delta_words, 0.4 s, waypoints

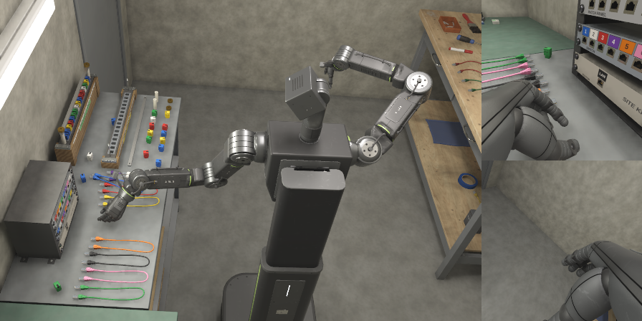R 465 1234 1714, 0 100 0, -2 0 100, 81, tips 13 -10 103, 18 89 104, 3 90 105, -11 90 102, -24 88 86. L -402 1547 1190, -66 74 9, 13 0 99, 10, tips 13 -23 104, 13 -55 106, 6 -37 62, -9 -33 55, -18 -33 50. Base. Camera 1588, 6 71 70, 100 -8 0

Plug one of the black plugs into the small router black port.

R right 0 tipaway 0 L right 30 down 2 near 151 ccw 7 tipleft 1 open 1t500501500i500500500r500499499l500500500 B500500500
